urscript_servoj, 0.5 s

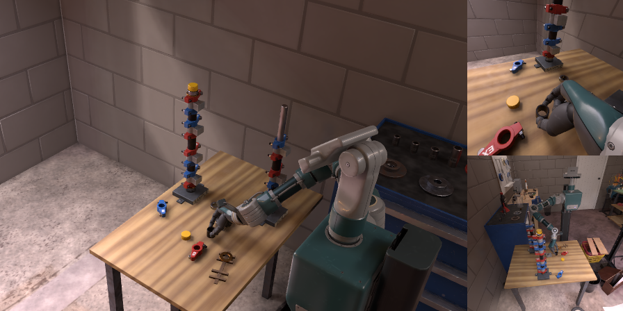R joints 78 58 -117 107 13 -53 146, 569 -238 40, 36 35 -86, 70 -71 1, 13, tips 15 27 124, 15 66 125, 6 44 67, -10 41 59, -21 40 54. Torso joints 648. Base. Camera -186 825 1248, 45 -69 -57, -81 -58 6
servoj([1.3627, 1.0203, -2.0350, 1.8619, 0.2313, -0.9235, 2.5500])
rq_move(220)
set_thumb([0.015, 0.027, 0.124])
set_index([0.015, 0.066, 0.125])
set_middle([0.006, 0.044, 0.067])
set_ring([-0.010, 0.041, 0.059])
set_little([-0.021, 0.040, 0.054])
set_torso([0.648])
set_base([0.000, 0.000, 0.0000])

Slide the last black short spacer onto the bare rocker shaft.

servoj([1.6022, 1.2583, -2.0234, 2.1198, 0.4542, -0.9883, 2.2959])
rq_move(255)
set_thumb([0.017, 0.045, 0.118])
set_index([0.018, 0.048, 0.119])
set_middle([0.006, 0.045, 0.063])
set_ring([-0.010, 0.042, 0.056])
set_little([-0.021, 0.041, 0.052])
set_base([0.000, 0.000, 0.0002])
